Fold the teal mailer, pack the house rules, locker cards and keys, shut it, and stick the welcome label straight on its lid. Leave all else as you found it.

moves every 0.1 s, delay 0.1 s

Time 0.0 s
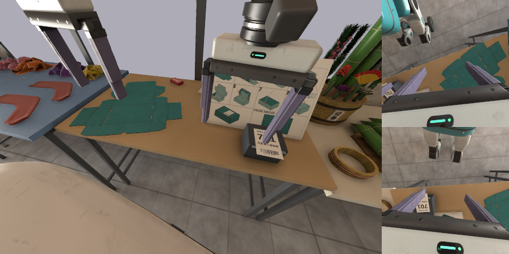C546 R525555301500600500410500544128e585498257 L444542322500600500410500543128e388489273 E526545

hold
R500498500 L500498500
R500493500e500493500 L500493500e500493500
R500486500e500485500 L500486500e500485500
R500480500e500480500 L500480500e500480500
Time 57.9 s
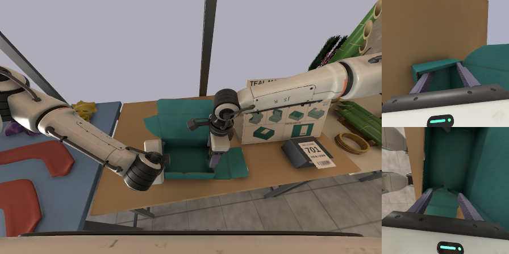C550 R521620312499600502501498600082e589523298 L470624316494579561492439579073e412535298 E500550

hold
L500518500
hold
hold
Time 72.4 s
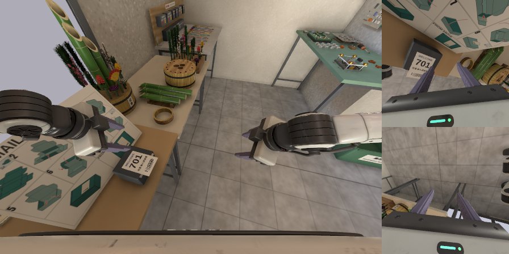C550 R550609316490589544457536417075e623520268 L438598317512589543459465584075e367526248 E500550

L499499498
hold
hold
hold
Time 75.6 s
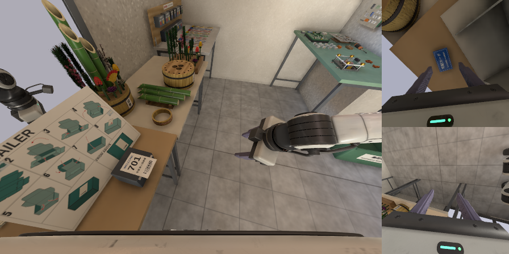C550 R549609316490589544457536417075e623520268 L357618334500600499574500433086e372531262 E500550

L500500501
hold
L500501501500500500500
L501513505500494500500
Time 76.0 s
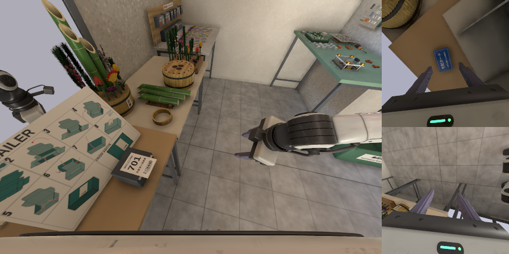C550 R549609316490589544457536417075e623520268 L357618334500600500575500434086e373531263 E500550

L501525508500489500500
L500531507500492500500
L500531505
L500525502
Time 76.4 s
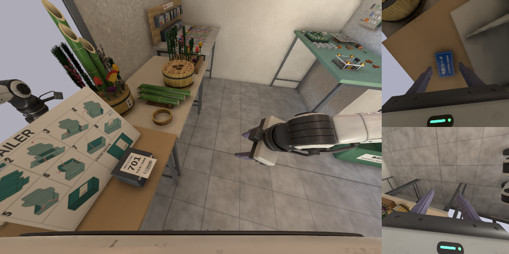C550 R549609316490589544457536417075e623520268 L357629336500600499582499442086e375536268 E500550

L500518500
L500510500
hold
hold
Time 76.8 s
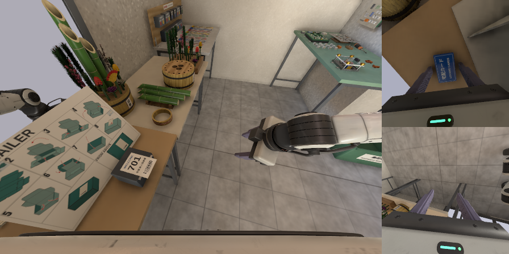C550 R549609316490589544457536417075e623520268 L357636337500600500582500442086e377540270 E500550

hold
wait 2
L500499498
L500498498
hold
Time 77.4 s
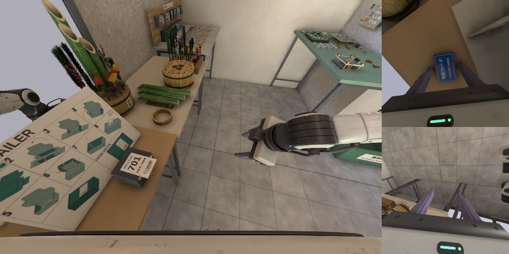C550 R549609316490589544457536417075e623520268 L357635336500600500582500442086e377540270 E500550

hold
hold
L500500499500499500467
hold
hold
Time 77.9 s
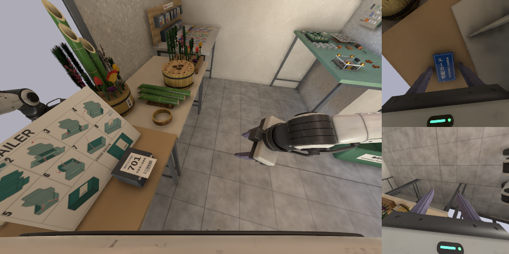C550 R549609316490589544457536417075e623520268 L357635336500600500582500443086e376539269 E500550

hold
hold
hold
R500488500 L500489501
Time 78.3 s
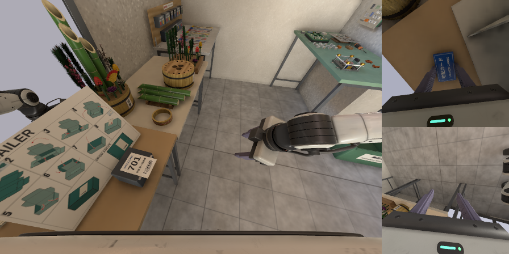C550 R549609316490589544457536417075e623520268 L357635336500600500582500443059e376539269 E500550

R500465500 L500465501
R500446500 L500445500500502500500
R500440500 L500438499500507500500
R500441500e501477483 L500439499500510500500
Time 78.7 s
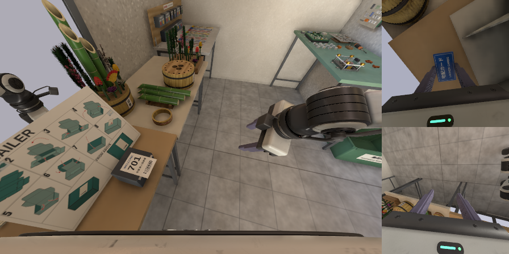C550 R549592316490589544457536417075e625515264 L357619336500600500581500441059e374534266 E500550

R500441501e499478485 L500440500499511500500
R500448498e499483487 L500448500499510500500
R502465494e501494491 L501463500499508500500
R503478492e505508497 L500475500500505500500
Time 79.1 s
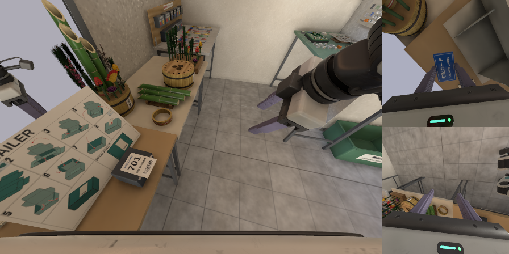C550 R549569316490589544457536417075e625506257 L357595336500600500571500429059e373526263 E500550

R503483492e506523507 L500479501500504500500
R504484492e505529512 L500479500500504500500
R506484489e504526509 L500477500500505500500
R511485474e509518492 L500463500500507501500
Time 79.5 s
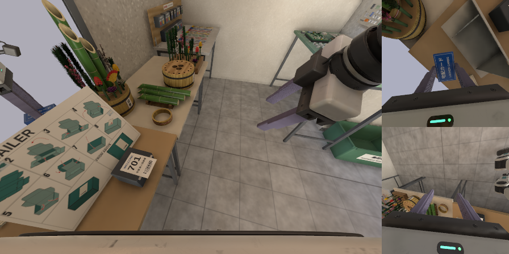C550 R551561312490589544457536417075e628514258 L357585336500600500565500424059e374522263 E500550

R517488459e515513474 L502449500499510501500
R514493468e511507477 L513444498500513500500
R506499488 L526450496500514500500
R500501499 L539468495499514500500e502485493
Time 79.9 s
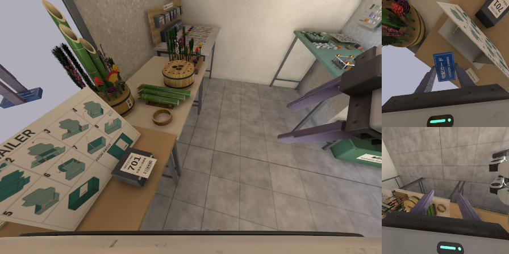C550 R557557299490589544457536417075e632521251 L361564336500600501552501415059e376515265 E500550

R499500501 L552485493499514500500e499490492
L559495492499513500500e498496493
L560498491500512499500e498499496
L560500492500511498500e501497500
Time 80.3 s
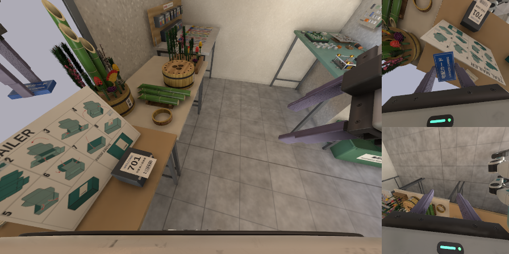C550 R557557299490589544457536417075e632520251 L383557333498600500534501406059e376510261 E500550

L560501491499511498500e505495505
L561501492499511499500e508493508
L561501492500511499500e511492512
L560501492500509499500e513491513
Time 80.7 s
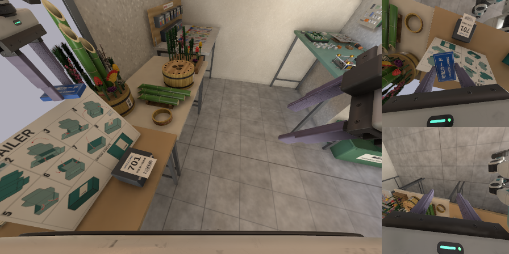C550 R557557299490589544457536417075e632520251 L409557329499600500517500402059e378508263 E500550

L561501492500506499500e516490516
L561501492e520488518
L560500492e523487518
L560500492e527487519
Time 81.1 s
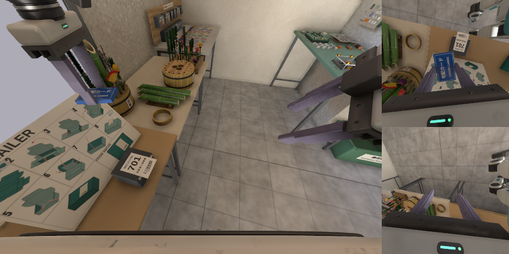C550 R557557299490589544457536417075e632520251 L435557326499600500510500400059e385503269 E500550

L559500492e529488519
L551500493e527490517
L540500494e522492512
L522500497
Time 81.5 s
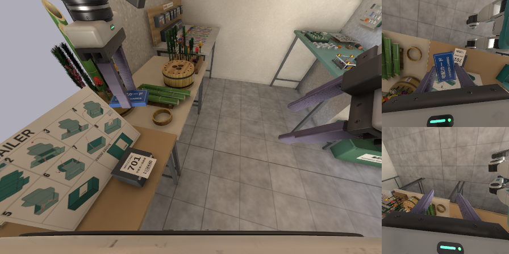C550 R557557299490589544457536417075e632520251 L459557322499600500510500400059e398498278 E500550

L507500499
hold
hold
hold
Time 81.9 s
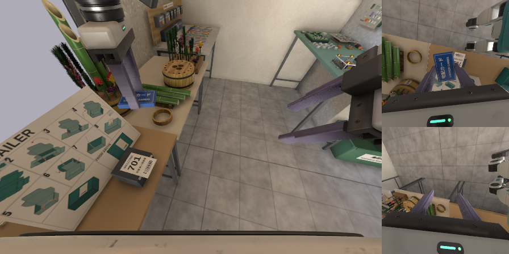C550 R557557299490589544457536417075e632520251 L463557322500600500510500400059e401497279 E500550

hold
B497500503
B490500514
B480499530
B470499546
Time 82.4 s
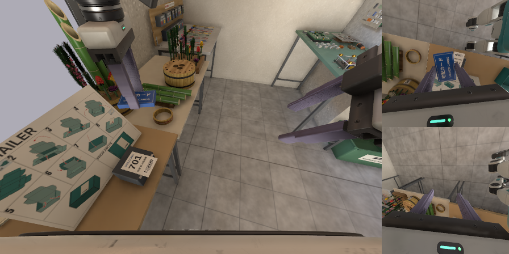C550 R557557299490589544457536417075e632520250 L462557322499600500510500400059e401497279 E500550

R498499498 B462498557
L499499499 B457498565
R500500500 L499499499 B455497568
B456497567
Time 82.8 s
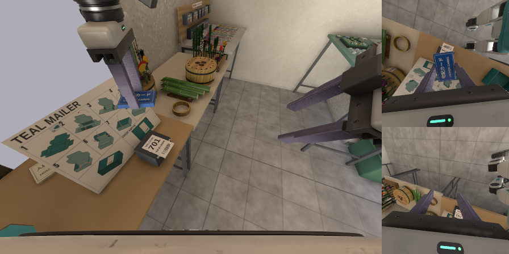C550 R556557299490589544457536417075e632520251 L462557322500600500510500400059e401497279 E500550

B460497561
B467498551
B476499537
L501501502 B487500521
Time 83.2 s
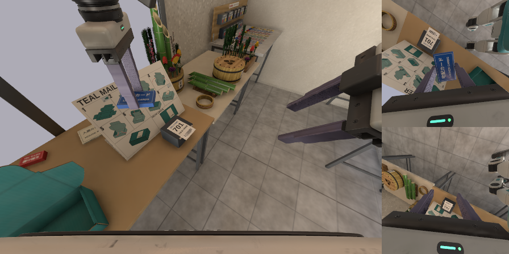C550 R556557300490589544457536417075e632520252 L462557322500600501510501400059e401497279 E500550

R501500501 B497500507
L502501502 B501500504
R501501501 B502500510
R500500499 B502500519
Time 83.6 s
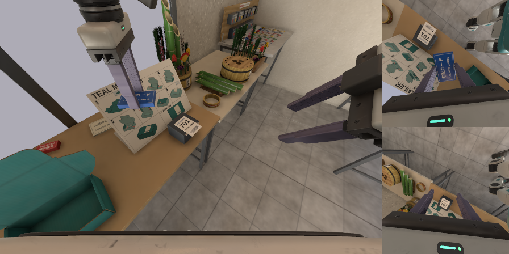C550 R556557299490589544457536417075e632520251 L462557322499600500510500400059e401497279 E500550

B502500526
B502500532
L499500500 B502500538
R499500500 B502500544
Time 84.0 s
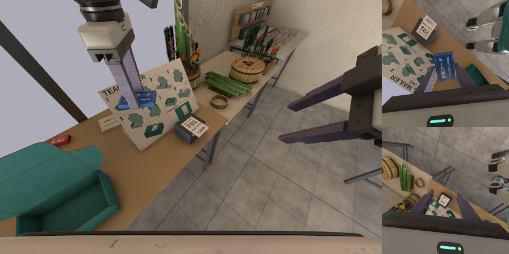C550 R557557299490589544457536417075e632520251 L463557322499600500510500400059e401497279 E500550

B503501549
B504501554
B504500559
B504500564
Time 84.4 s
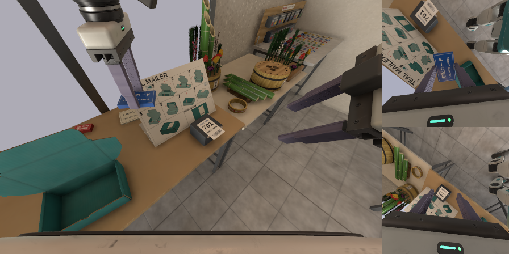C550 R556557299490589544457536417075e632520251 L462557322500600500510500400059e401497279 E500550

R500500500 B505500569
B505500572
L499500500 B505500575
B506501578
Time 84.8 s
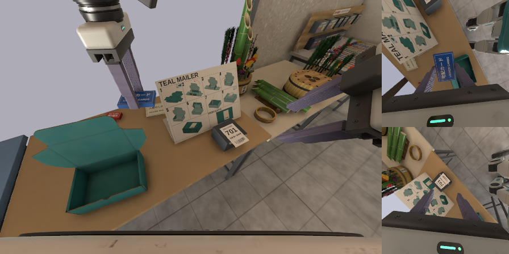C550 R556557299490589544457536417075e632520251 L462557322500600500510500400059e401497279 E500550

B506501581
B506500582
B506500583
B506501584
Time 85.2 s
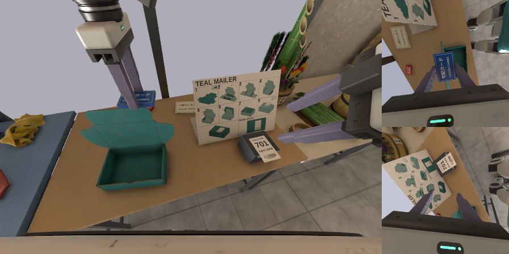C550 R556557299490589544457536417075e632520251 L462557322500600500510500400059e401497279 E500550

B506501585
L499500500 B506500585
B506500584
B506501582
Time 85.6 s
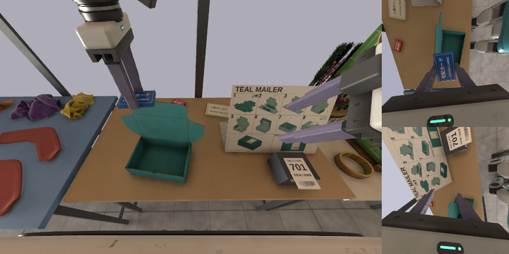C550 R556557299490589544457536417075e632520251 L462557322500600500510500400059e401497279 E500550

B505501580
B505500577
B505500575
B505500572
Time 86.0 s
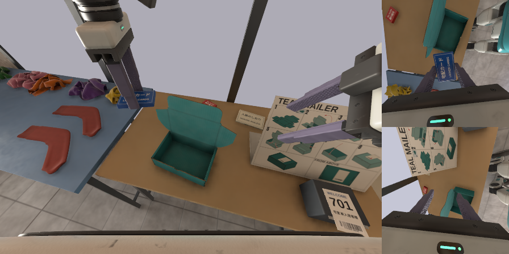C550 R556557299490589544457536417075e632520251 L462557322500600500510500400059e401497279 E500550

B505500568
L500500500 B505500563
B504501558
B504501554
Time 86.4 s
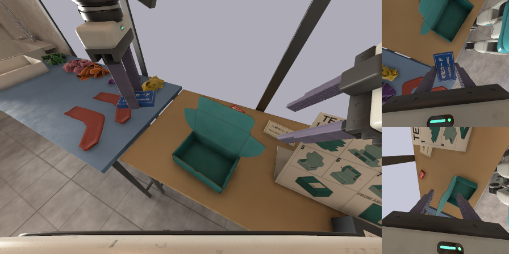C550 R556557299490589544457536417075e632520251 L462557322500600500510500400059e401497279 E500550

B503500549
B503500543
B503500537
L501500500 B502500531
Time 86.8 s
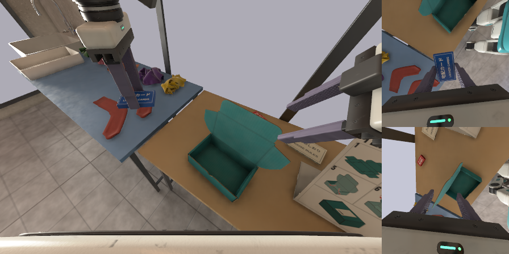C550 R556557299490589544457536417075e632520251 L462557322500600500510500400059e401497279 E500550

B502500524
R501500499 B501500518
L501499500 B501500511
B500500505
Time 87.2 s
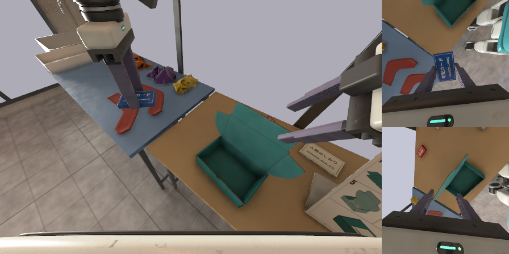C550 R556557299490589544457536417075e632520251 L462557322500600500510500400059e401497279 E500550

hold
L500500500
hold
hold
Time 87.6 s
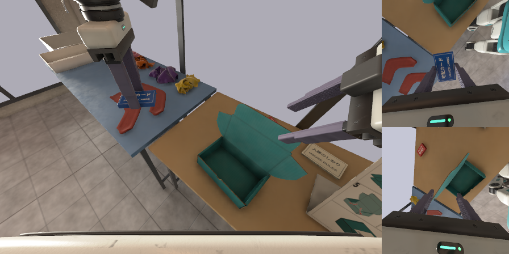C550 R556557299490589544457536417075e632520251 L462557322499600500510500400059e401497279 E500550

R524494505496514508540
R548489509491528516540
R558488509490533519540
R557488510490533518540
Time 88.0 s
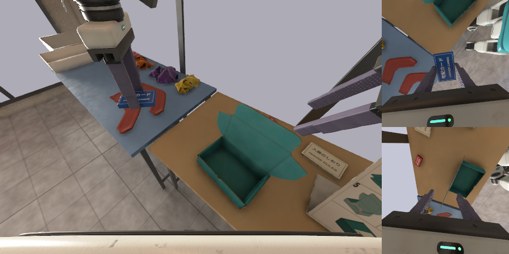C550 R570554302487591539432520430079e635525243 L462557322500600500510500400059e401497279 E500550

R556488511490533518531
R557490511490534518500
R559493511489535514500
R559496511487536510500
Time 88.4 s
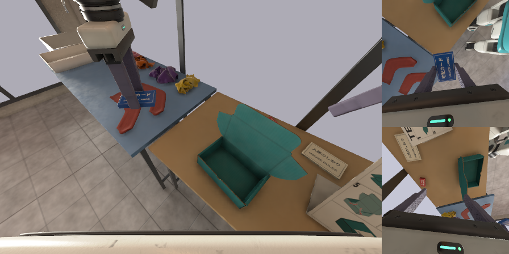C550 R594549306479592533405489471122e638532232 L462557322500600500510500400059e401497279 E500550

R559499512486536508500
R560500512486536508500
R560500511487536508500
R558501511487536507500e496489520
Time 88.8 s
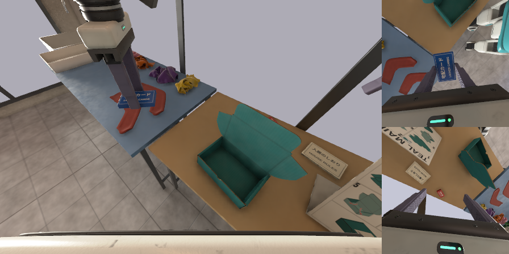C550 R620548311481595524407475527122e637531235 L462557322500600500510500400059e401497279 E500550

R555504511486536507500e494482520
R550509510487536507500e494480520
R541519508489538504500e496490512
R530531506490538501500
